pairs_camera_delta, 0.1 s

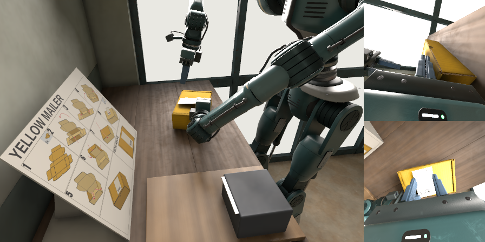R 9 -165 851, -18 82 54, 17 -52 84, 40. L 89 -62 834, 18 -43 88, 0 90 44, 0. Base. Camera 1296, -3 -85 -53

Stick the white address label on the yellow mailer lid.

R: position x=+0 y=+0 z=+0 | L: position x=+0 y=+0 z=+0 grip=+3 | base forward=+0 left=+0 turn_left=+0.0
